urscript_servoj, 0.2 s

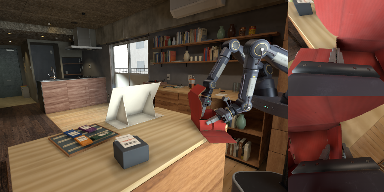R joints -24 63 -16 90 -13 19 27, 552 -52 844, 25 7 -97, 3 -100 -7, 40. L joints -9 66 -12 113 9 -60 -11, 571 154 857, 88 0 -48, -1 -100 0, 2. Torso joints 579. Base. Camera 905 1087 1206, 5 -98 -19, -100 -4 -2
servoj([-0.4266, 1.0961, -0.2871, 1.5680, -0.2342, 0.3385, 0.4675]) # right
rq_move(162) # right
servoj([-0.1494, 1.1599, -0.2068, 1.9780, 0.1494, -1.0536, -0.1890]) # left
rq_move(250) # left
set_torso([0.579])
set_base([0.000, 0.000, 0.0000])

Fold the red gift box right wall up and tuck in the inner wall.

servoj([-0.4974, 1.1782, -0.3659, 1.5397, -0.2334, 0.3224, 0.5371]) # right
rq_move(163) # right
servoj([-0.1431, 1.1716, -0.2061, 1.9685, 0.1395, -1.0542, -0.1845]) # left
rq_move(255) # left
set_base([0.000, 0.000, -0.0003])
